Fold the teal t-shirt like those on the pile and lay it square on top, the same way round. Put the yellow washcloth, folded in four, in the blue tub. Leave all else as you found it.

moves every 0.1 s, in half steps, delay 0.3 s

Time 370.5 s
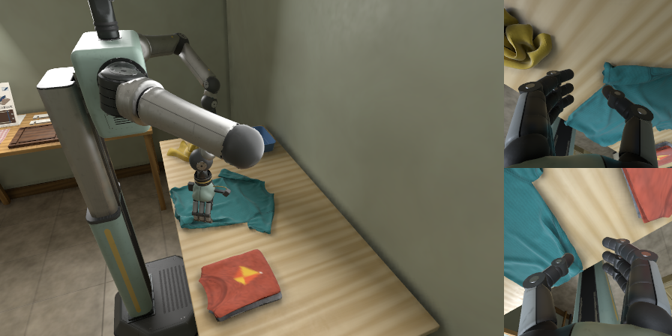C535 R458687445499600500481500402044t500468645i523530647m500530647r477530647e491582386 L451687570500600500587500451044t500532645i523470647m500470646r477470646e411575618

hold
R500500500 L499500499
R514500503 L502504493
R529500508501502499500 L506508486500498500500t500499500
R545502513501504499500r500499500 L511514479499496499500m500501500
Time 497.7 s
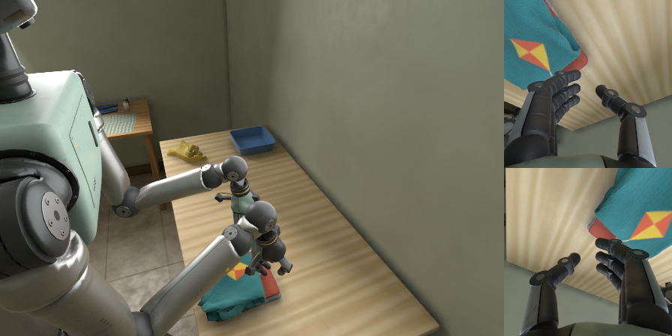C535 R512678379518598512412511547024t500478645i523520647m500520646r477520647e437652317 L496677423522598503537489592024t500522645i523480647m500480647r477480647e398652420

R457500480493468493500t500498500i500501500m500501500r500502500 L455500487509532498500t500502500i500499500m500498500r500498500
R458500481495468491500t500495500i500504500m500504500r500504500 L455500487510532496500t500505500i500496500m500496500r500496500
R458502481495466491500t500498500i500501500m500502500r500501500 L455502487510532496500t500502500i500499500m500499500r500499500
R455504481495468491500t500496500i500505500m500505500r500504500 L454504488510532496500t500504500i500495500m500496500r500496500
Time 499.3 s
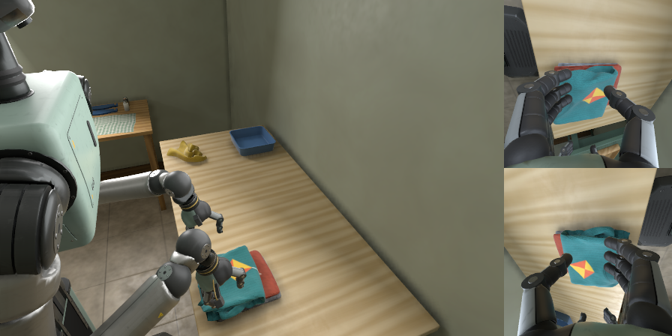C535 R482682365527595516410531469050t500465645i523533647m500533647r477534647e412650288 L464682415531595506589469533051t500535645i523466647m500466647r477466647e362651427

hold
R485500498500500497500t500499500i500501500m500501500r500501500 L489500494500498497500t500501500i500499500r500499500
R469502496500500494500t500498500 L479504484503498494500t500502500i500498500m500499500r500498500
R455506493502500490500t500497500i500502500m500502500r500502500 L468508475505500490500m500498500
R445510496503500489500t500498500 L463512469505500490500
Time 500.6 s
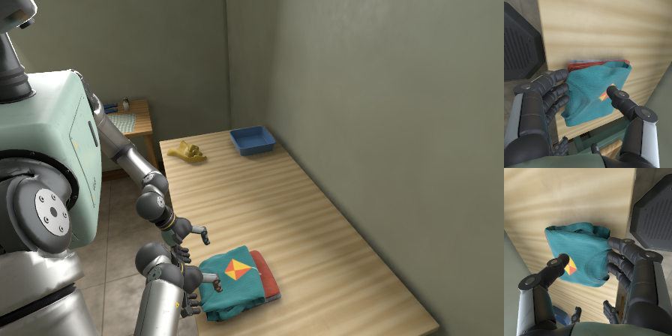C535 R465689364542589518416545471059t500461645i523537647m500537646r477537647e467630271 L452690405544589513583454532059t500539645i523462647m500462647r477462647e392633476

R492544512502500496500t500497500i500503500m500503500r500503500e555482577 L502540490502500496500t500503500i500497500m500497500r500497500
R495542510502500496500t500499500i500501500m500501500r500501500e545480573 L500538492500500497500t500501500i500499500m500499500r500499500
R496536504t500497500i500502500m500502500r500503500e533482562 L499534493500500497500t500503500i500498500m500498500r500498500
R497526503500500497500r500502500e519490545 L499524496501500499500t500502500
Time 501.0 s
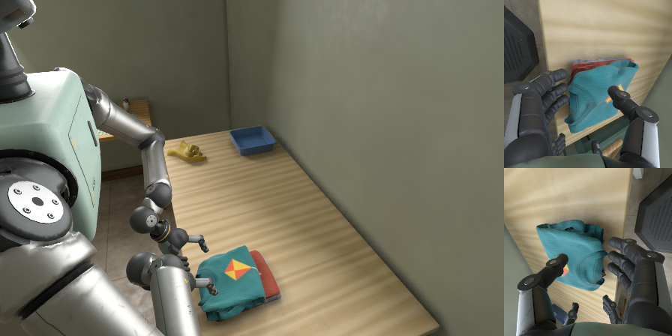C535 R462697366547586520418551473063t500459645i523540647m500540646r477539647e483625288 L452698402549586515580449532063t500541645i523460647m500460647r477460647e414626476

R499514501 L499512496501500499500
Ri500501500m500501500 Lm500499500r500499500
hold
L499500501
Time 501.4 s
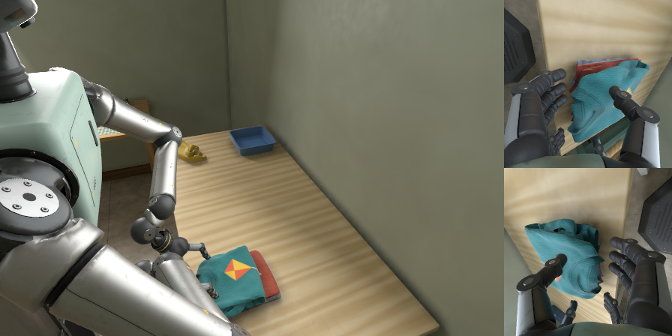C535 R462704367549585521420553473067t500457645i523541647m500541646r477542647e489622299 L452704401551585515579447531067t500543645i523459647m500459647r477459647e425623472

hold
hold
R500500500 L500500500
R501502501500500497500t500501500i500499500m500499500r500499500 L503502500500500503500t500499500m500501500r500501500
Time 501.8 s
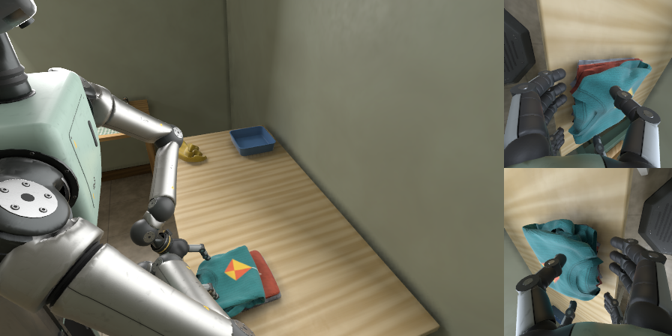C535 R462704367549585521420553473068t500456645i523542647m500542646r477542647e488622299 L452704401551585515579447531067t500543645i523459647m500458647r477458647e425623472

R504502502 L504502499
R503502503 L503502500i500501500
R501502501t500503500i500499500m500499500r500499500 L504502499500500500500
R503502500500500497500t500501500 L504502499501500501500t500499500m500501500
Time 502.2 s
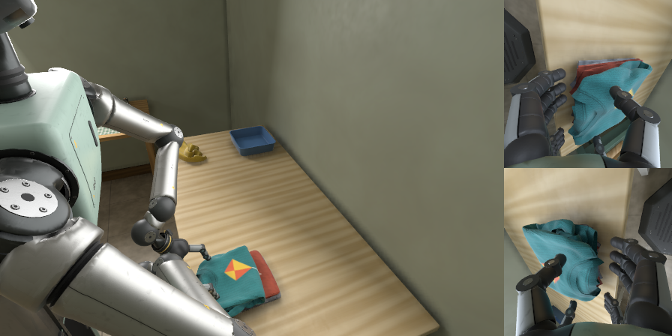C535 R463705368550584521420554473067t500457645i523542647m500542646r477542647e489622300 L453705401550585515579448531067t500543645i523459647m500458647r477458647e424623472

R504502502t500502500i500499500m500499500r500499500 L503502500500500503500
R504502502t500507500i500496500m500496500r500496500 L503502503r500501500
R504502502500498497500t500501500i500498500m500498500r500498500 L504500502t500497500i500502500m500502500r500502500
R504500502t500505500i500497500m500497500r500497500 L506500500501500501500t500499500i500501500m500501500r500501500
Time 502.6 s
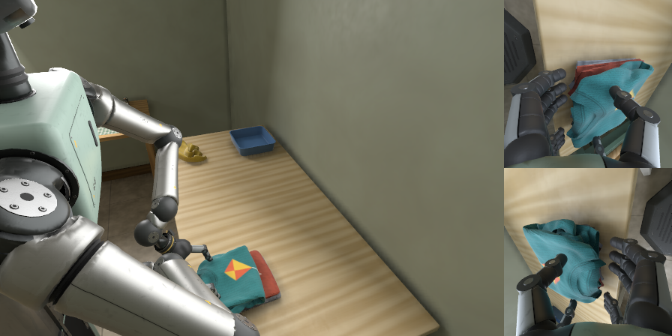C535 R464706368551584521421555473065t500458645i523541647m500541646r477541647e490621302 L454706401549586516580449531066t500543645i523459647m500459647r477459647e423624472

R503500503t500499500 L506502500t500497500m500501500r500501500
R503502500499502499500t500501500i500499500m500499500r500499500 L501502501501500501500t500499500i500501500m500501500r500501500
R503502500500502497500t500501500 L503500500t500497500
R503500500t500505499i500498500m500498500r500498500 L504502502t500492499i500505499m500505499r500505499
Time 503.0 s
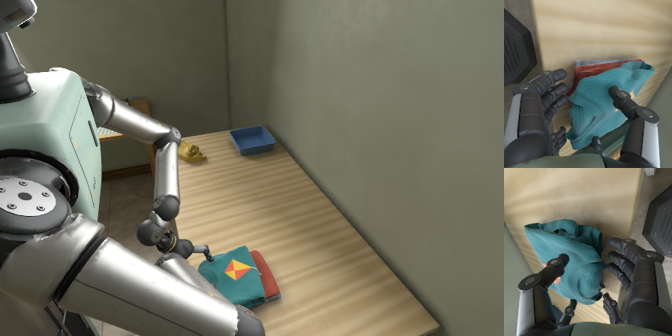C535 R465706369552583521422556472059t500462645i523538647m500538647r477538647e491620303 L455706402548586516581450531063t500541645i523460647m500460647r477460647e422625472

R503500503501498499500t500502500 L507502502500500500500t500485498i500508499m500508499r500509499
R506502503501500499500t500503500 L507502502t500483497i500510499m500510499r500511499
R506502503500500497500t500507499i500495499m500496499r500496499 L504502502t500486497i500509499m500509499r500510499
R503500500500500497500t500502500i500498500m500498500r500498500 L504502502t500492499i500507500m500507500r500508500
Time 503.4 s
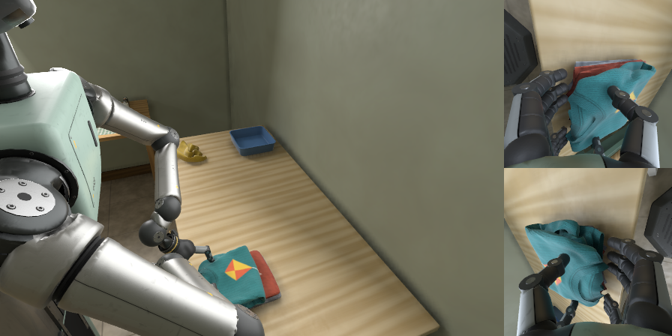C535 R466706369553582521422557473056t500464645i523537647m500537647r477537647e491620305 L456707402548586516581450531056t500537644i523463647m500463646r477461646e422625472

R503500500t500502500i500496500m500496500r500495500 L503500500t500498500i500503500m500503500r500504500
R504500502501500499500t500503500i500498500m500498500r500498500 L504500502t500504502i500500501m500500501r500501501
R504500502t500500501i500499500m500500501r500499500 L504502502t500509503i500496501m500496501r500498501
R504500502500500497500t500502500i500497500m500497500r500498500 L507502502t500507502i500499500m500498501r500500501
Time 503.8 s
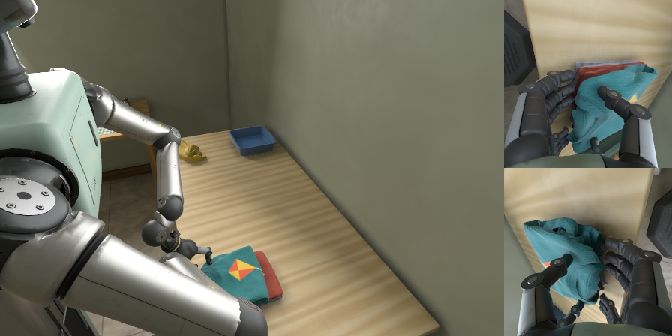C535 R467707369554581521423558473049t500467644i523534646m500534646r477534646e492619307 L457707403547587516581450531032t500522642i523473646m500473645r477471646e423624472

R504502502t500502500i500495500m500495500r500495500 L507502502t500505501i500499500
R503500500501500499500t500501500i500499500m500499500r500499500 L506502503
R503500500501500499500t500508498i500497499m500497499r500497499
Rt500515497i500494499m500494499r500494499
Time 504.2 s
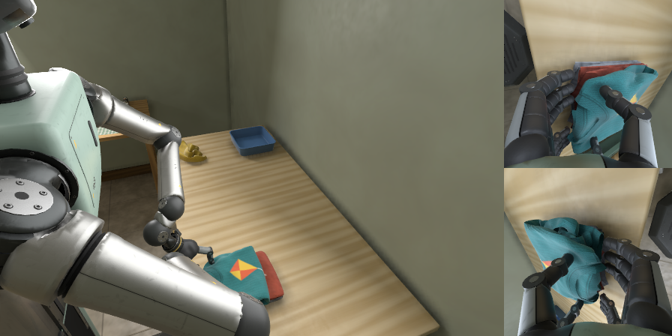C535 R468707370555580522424559473046t500468645i523531646m500532647r477532646e493618308 L459707403547587516581450531040t500529645i523471647m500471647r477470646e424623472

Rt500517495i500492498m500492498r500492498 L500500500
Rt500512497m500493499r500493499
Rt500504500i500496500m500496500r500496500
Rt500499502
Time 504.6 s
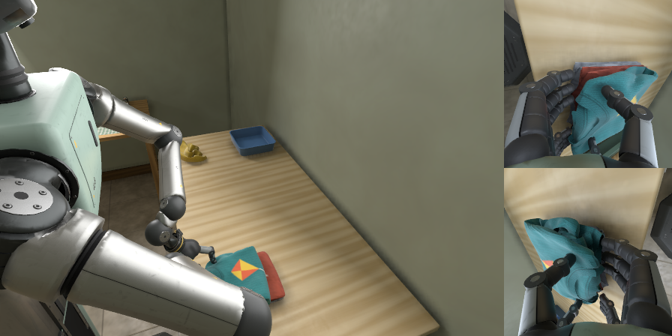C535 R469708370556580522425560473032t500477643i523526646m500527646r477527646e493617310 L459708403547587516581450531041t500530645i523471646m500471647r477471647e424623472

R497498500
Rt500498502i500499501r500500501 Lr500501500
Rt500498501i500500501m500500501
Rt500498501
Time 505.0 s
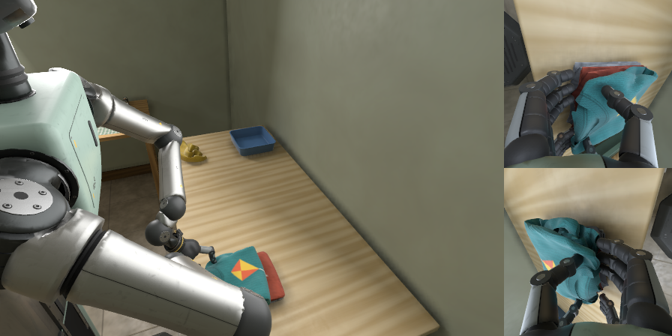C535 R469707370556580522425560473021t500483643i523521645m500522645r477521645e493617309 L459708403547587516581450531041t500530645i523471646m500471647r477471647e424623472

hold
R499496499500500497500t500498501 L500496497502500496500t500504500i500497500m500497500r500497500
R497490497502500493500t500494501i500503500m500503500r500503500 L500490497502500493500
R496486496505500490500t500494501m500502500r500502500 L500486497503500492500i500497500m500497500r500497500
R494488497505500490500t500490500i500506500m500506500r500506500 L500488497505500490500t500505500i500495500m500495500r500495500
R499492499t500496500i500502500m500501500r500501500 L502492496t500503500i500497500m500497500r500497500
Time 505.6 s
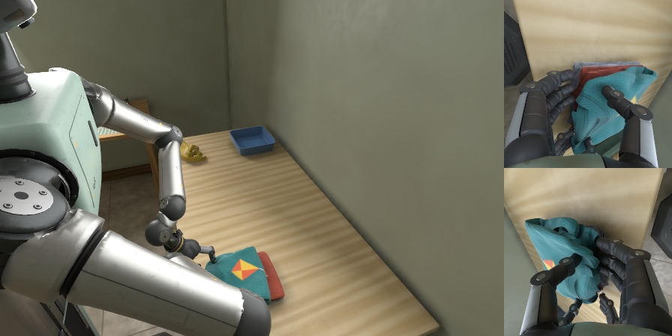C535 R469707370557579522425561473023t500481644i523522646m500522646r477522646e493618309 L460707403549586516580448530044t500531645i523470646m500470647r477470647e426622471

R503496500498502504500t500494500i500504500m500504500r500504500 L504496499500500503500t500506500i500494500m500494500r500495500
R507496502495502510500t500497500i500502500m500502500r500502500 L507498502497500508500t500503500i500498500m500498500r500498500
R507498502494500511500t500494500i500505500m500505500r500505500 L510498505495500510500t500505500i500495500m500495500r500495500
R507498502497498511500t500497500i500502500m500503500r500503500 L511498503495500510500t500503500i500498500m500498500r500498500
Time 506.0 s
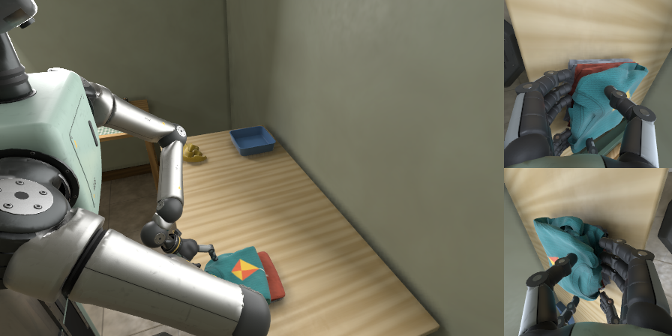C535 R469705370560576524428565475035t500473645i523526646m500526646r477526646e493618309 L460705403553583518578444529052t500535645i523466646m500466647r477466647e427622471

R506496503497498511500t500495500i500505500m500505500r500505500 L510498505497500511500t500506500i500495500m500495500r500495500
R506496503497500511500t500497500i500502500m500502500r500502500 L508498503495500510500t500506500i500494500m500494500r500494500
R501498501495500513500t500494500i500505500m500505500r500505500 L504498502497500508500m500495500
R501498501497500511500t500497500i500503500m500503500r500502500 L503498500497502508500t500502500i500498500m500499500r500498500
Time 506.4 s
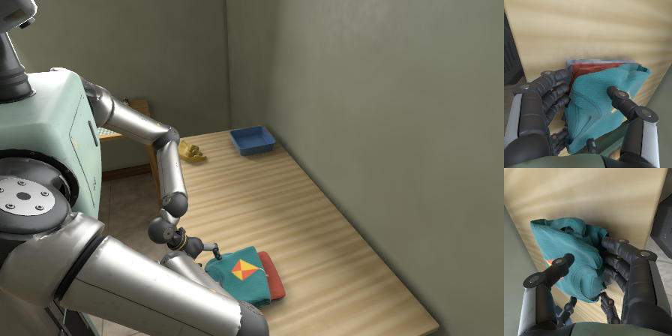C535 R471705370554582521423558473043t500469645i523530646m500530647r477530646e492618302 L463705403546587515582451531060t500540644i523462646m500462647r477462647e417627472

R501500499497500511500t500495500i500505500m500505500r500505500 L500500500497500508500t500501500i500499500m500499500r500499500
R501500501497500511500t500498500i500503500m500502500r500503500 L501500501497500508500i500501500m500501500r500501500
R501502501494500511500t500497500i500503500m500503500r500503500 L501502499497500511500
R500502500495500510500i500501500m500501500 L501502499497500511500t500499500
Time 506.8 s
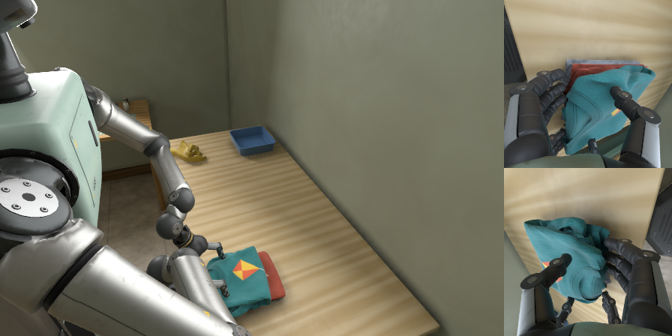C535 R471705371546587518418550471052t500465645i523534646m500534646r477534646e487622294 L464705404540591512585458532069t500544645i523457646m500457647r477457647e410632471

R499504499497500511500t500499500 L500504500495500510500
R501504501497498511500i500499500m500499500r500499500e471522492 L501504501497500508500i500501500m500501500r500501500
R501504501495500513500 L500504500497500508500
R500504500495500510500t500501500 L500506500497500511500t500498500
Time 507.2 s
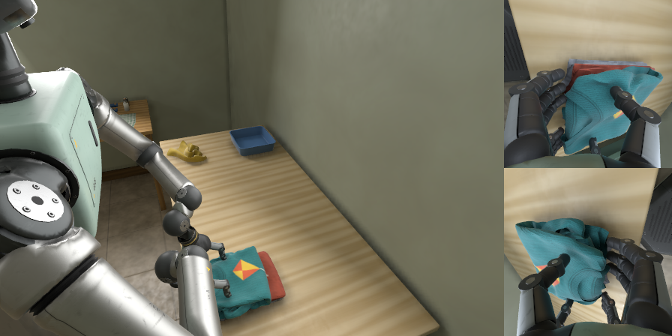C535 R471705371539591516414542470057t500462645i523537646m500536646r477537646e479629289 L464706404532594510588466533068t500544645i523458647m500458647r477457647e405638465

R499506499495500510500t500506500i500497500m500497500r500497500 L500506500497500511500t500493500i500504500m500503500r500504500
R500504500497500508500t500511499i500495500m500495500r500495500 L499504499498500507500t500488500i500506500m500506500r500506500
R500502500t500512498i500494499m500494499r500494499 Lt500489499
Rt500508499r500495500 Lt500493500i500505500m500505500r500505500
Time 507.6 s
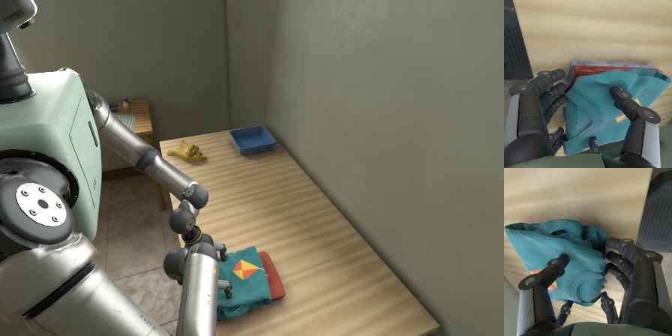C535 R472707371530594513411533468056t500462645i523536646m500536647r477536646e474633289 L464707404525596507591474533067t500543645i523458647m500458647r477458647e406640461

Ri500496500m500496500r500496500 Li500504500m500504500r500506500
Rt500501500
Li500503500m500503500
Rt500499501
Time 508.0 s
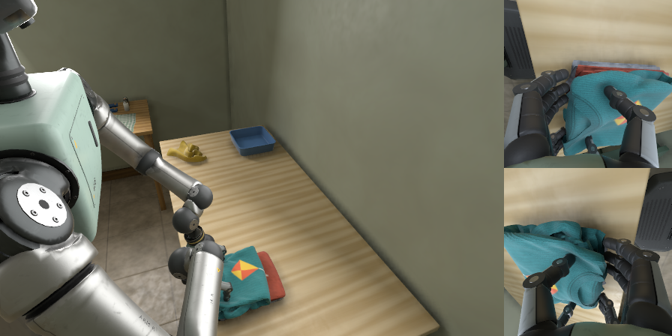C535 R472707371528595512410530468040t500473644i523530646m500530646r477530646e474634289 L464708404523597507591476533051t500533644i523464647m500464647r477461647e407640460

Ri500499500m500499500 Lr500505500
Rt500499501 Lt500500501
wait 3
Lr500505500
hold
hold
R499500499498500504500t500499500 L502500496497500503500t500500499e526482514
R499500499497500506500 L501500499497500506500r500504499e551466526
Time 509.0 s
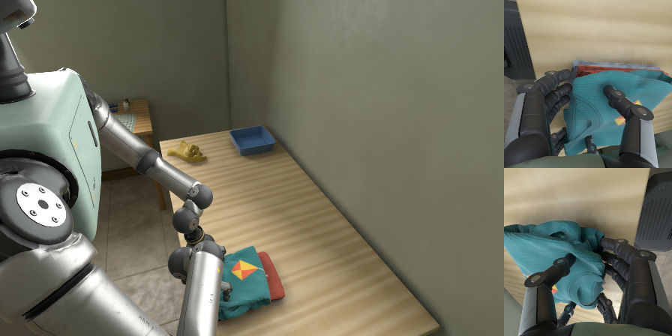C535 R472707371528595512410530468038t500472645i523528646m500528646r477528646e474634289 L464708404523597507591476533048t500533646i523468647m500467647r477463647e407640460

R499500501497500506500t500496500i500503500m500503500r500503500 L500502503498500507500t500504500i500497500m500497500r500499500e547468522
R499502501498500507500t500497500i500502500m500502500r500501500e509496513 L497502503498498507500t500502500i500499500m500499500r500501500e529480511
R497500500497500508500t500497500i500503500m500503500r500502500e518490513 L497502503498498507500t500505500i500496500m500497500r500499500
R499500499498500507500t500499500i500500501m500500501r500500501 L497502500498500507500t500503500i500499500m500499500r500500499e517490503
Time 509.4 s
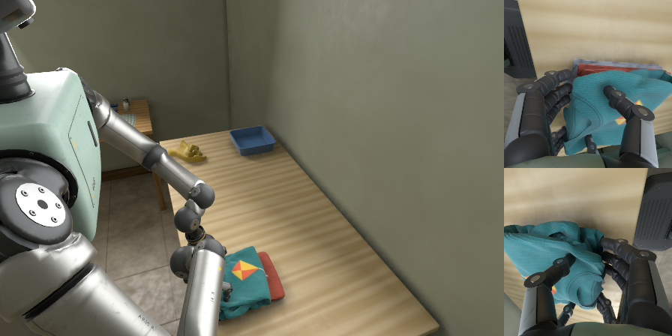C535 R472707371525596510409527467040t500471645i523528646m500528646r477529646e473634291 L464708404520598505592479534049t500534645i523467647m500467647r477465647e414635464

R497500500498500507500e517488512 L499502499497500506500i500499500e518488505
R500502500495500507500t500501500i500499500m500499500r500499500e522486515 L499502499498500507500t500499500i500501500m500501500r500502500e518488505
R500500500495500507500t500503499i500498499m500498499e519486515 L499502501498500507500t500495500i500502500m500503500e517488503
R499500501498500507500t500510498i500495499m500495499r500495499e517488509 L499502501497500506500t500489498i500505499m500505499r500505499e514490503
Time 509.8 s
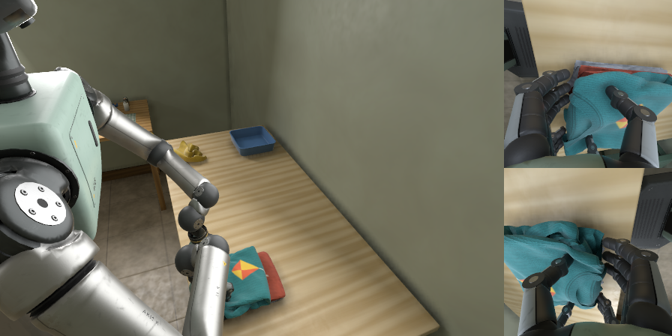C535 R472708371519598509408521467044t500469645i523530647m500530647r477530647e477632293 L464708404516599504592484535054t500537645i523465647m500465647r477465646e418633465

R497500500t500515496i500493498m500492498r500492498 L497502500498500504500t500487498i500507499m500507499r500507499
R499500499t500514497i500493499 Lt500493499i500504499m500504499r500505499
Rt500509498m500495499r500495499 Lt500497500i500502500m500502500r500505500
Rt500503500m500498500r500498500 Lt500497500i500503500m500502500r500504500
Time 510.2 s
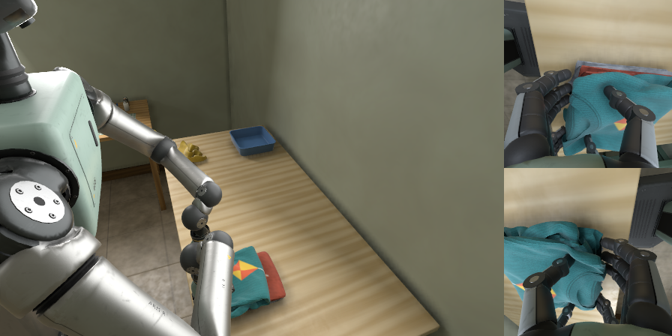C535 R472708371515599507407517467033t500475643i523526646m500525646r477526646e480630295 L464708404512599503593488535043t500531644i523469646m500470646r477466646e420631465

Rt500499501i500499501m500499501r500499501 Lt500498500i500502500r500502500
Rt500498502 Lt500499500
Rt500498502i500500501m500500501r500500501 Li500500501
Lt500500501
Rt500499501 Lm500499501
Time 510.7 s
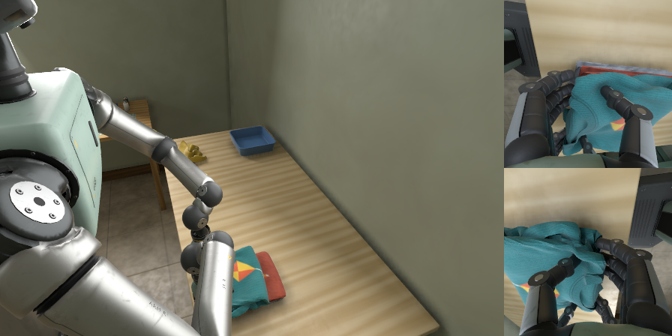C535 R472708371515599507407517466025t500479644i523521646m500522646r477522646e480630295 L464708404512599503593488535038t500529644i523472646m500473646r477472646e420631465

Rr500499500 Lt500500501r500500501
R500502500t500498500 L499504499i500499500
R500506500i500501500r500500501 Lt500501500r500499500
Rt500497501m500501500 L496504498m500499500
Rt500497501r500501500 Li500499500
Rt500496501 L497504500
Rt500496501 Lr500499501
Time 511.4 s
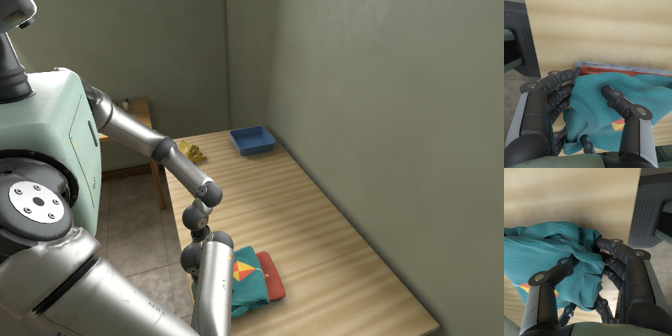C535 R472709371515599507407517466025t500479644i523522646m500522646r477522647e480630295 L464709404512599503593488535040t500530645i523472647m500472647r477471646e420631465

Rt500496502 Lt500501501
Rt500496502
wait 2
Rt500497501
Rt500500501i500499500m500499500r500498500 Lt500498500i500503500m500503500r500502500
R500504500t500505499i500498500m500498500 L499504499500500500500t500496499
R500504500500500497500t500511497i500495499m500495499r500495499 L500502500500500497500t500489498i500506499m500506499r500506499
Rt500516494i500492498m500492498r500492498 L500502500502500496500t500484496i500508498m500508498r500509498
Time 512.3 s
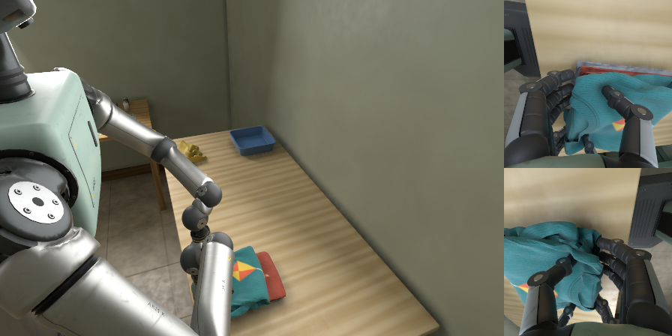C535 R472709371515599508407517466029t500476645i523522646m500522646r477523646e480630295 L464709404512599503593488535041t500531645i523471647m500471647r477471647e420631465

R499502499t500515495i500492498m500492498r500492498
R497502497501500499500i500493498m500493498r500493498 L496504498502502496500i500506499m500506499r500507499
R496502498500500497500t500510497m500494499 L496502498t500491497i500505499m500505499r500506499
R496504498500500497500t500509497i500495499r500496499 L496502498502500496500t500491498i500505499m500505499r500506499
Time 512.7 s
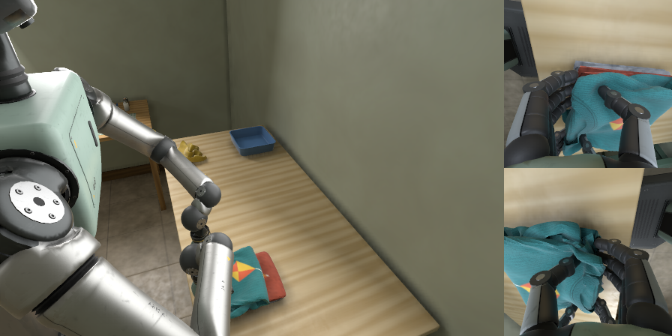C535 R472709371517598508408518466014t500485642i523516645m500517645r477516645e480630295 L465709405515599504592485535024t500521643i523479645m500479645r477478645e420631466

Rt500509497m500495499 Lt500491498i500504500m500505499r500506499
R497502497501500499500m500495499r500497500 L497502500502500496500t500492498i500504499m500505499
R497502497500500497500t500509497m500494499r500497500 L499502499502500496500t500493498i500504499m500505499r500505499
R499504499i500496500 L499504499502500496500t500493499i500504500m500505500
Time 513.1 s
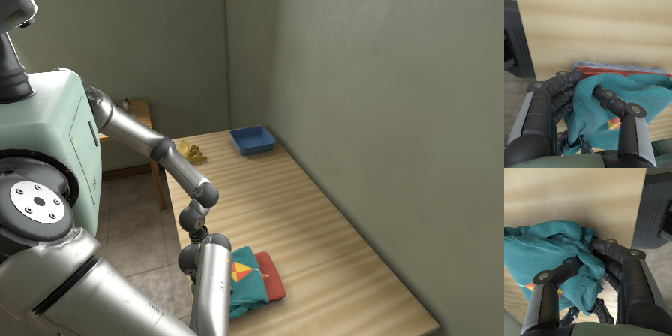C535 R472709371519598509408521467009t500488642i523513644m500515645r477512644e479630294 L465709405518598505592482534013t500514641i523484644m500483644r477483645e419631466

R499504499500500497500r500497499 L499502499502500496500r500504500
Rt500509496i500496499m500494498r500497499 L499502499502500496500t500493498i500503500m500504499r500504499
R499504499501498499500t500509497i500496499m500493498 Lt500493498i500503500m500505499r500505499
R499504499500498497500 L499502499502500496500t500493498m500506499r500506499
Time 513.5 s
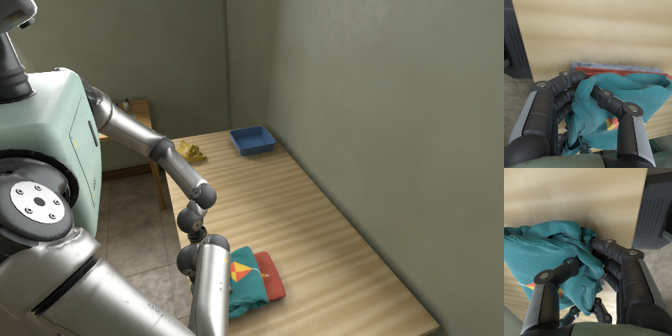C535 R472709371521597509408523467008t500489642i523511645m500514646r477511645e479630294 L465709405521598506591478534007t500511641i523488644m500486645r477486645e418631467

R500504497500500497500 Li500502500
Rt500510496i500496499r500497499 Lt500492497i500502499
R499502499m500493498 Li500503499m500507498r500505499
hold
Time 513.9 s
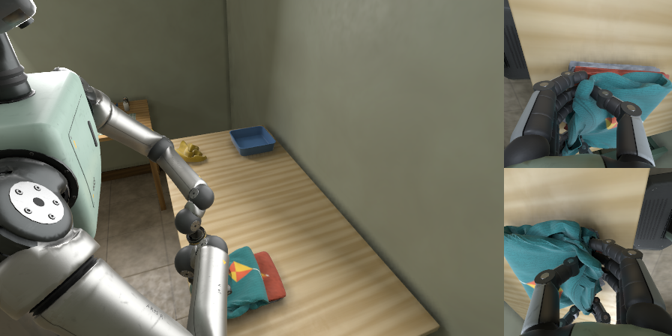C535 R472709371523597510409525467007t500489642i523511645m500514646r477511644e479630293 L466709405524597507591475534005t500510642i523490644m500487645r477489645e417631467

Lt500491497
Rm500492498
hold
Lr500505498
Rt500510496i500496499r500497500 Lt500491496i500503500m500508498
